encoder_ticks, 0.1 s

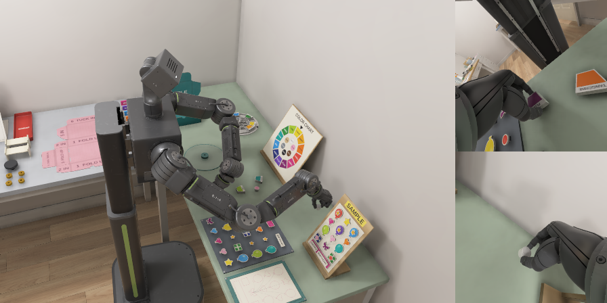R joints 53 33 -45 73 38 -66 27, 669 -247 64, -1 0 -100, 100 0 -1, 9, tips 14 23 104, 13 52 105, 5 38 53, -8 36 47, -19 35 43. L joints 76 3 -107 100 110 -66 -82, 243 -86 18, 0 0 -100, 99 16 0, 16, tips 13 -19 104, 13 -58 105, 5 -36 58, -8 -34 52, -17 -33 47. Torso joints 725. Base. Camera -49 -1219 1265, 24 74 -64, 96 -27 5
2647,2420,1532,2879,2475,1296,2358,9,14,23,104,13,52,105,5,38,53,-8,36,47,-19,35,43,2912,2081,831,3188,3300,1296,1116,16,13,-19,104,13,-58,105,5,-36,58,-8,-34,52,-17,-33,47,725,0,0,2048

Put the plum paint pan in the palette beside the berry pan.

2648,2420,1532,2880,2475,1295,2359,0,15,35,101,15,41,102,5,38,53,-8,36,47,-18,34,43,2956,2139,850,3261,3315,1332,1201,1,14,-31,102,14,-46,102,5,-36,55,-8,-34,50,-17,-33,45,725,0,0,2048
